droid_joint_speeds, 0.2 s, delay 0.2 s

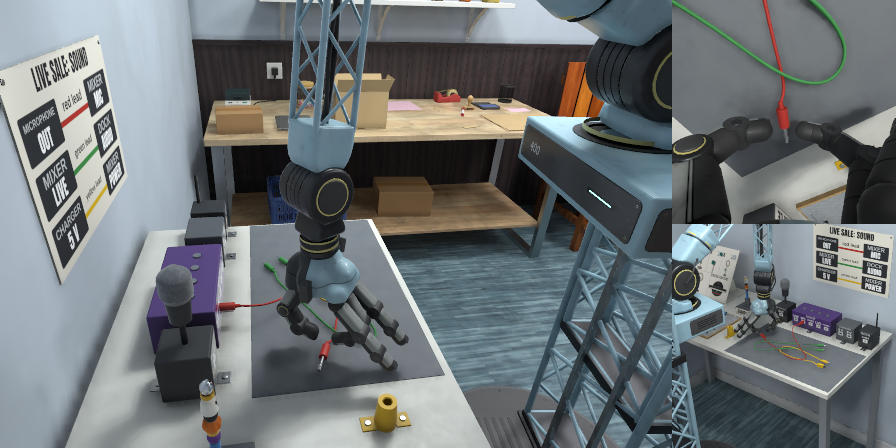R joints -2 51 9 125 -27 10 -122, 531 92 35, -7 3 -100, -92 40 7, 24, tips 0 -25 158, 30 125 157, 0 23 160, -30 122 159. Torso joints 621. Base. Camera 543 669 572, -4 -88 -48, -100 2 3

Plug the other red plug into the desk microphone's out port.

[-0.12, 0.13, -0.14, -0.02, -0.06, -0.17, 0.02, 0.84, 0.000, 0.000, 0.000, 0.000, 0.000, 0.000, 0.000, 0.000, 0.000, 0.000, 0.000, 0.000, 0.000, 0.000, 0.000, 0.00]
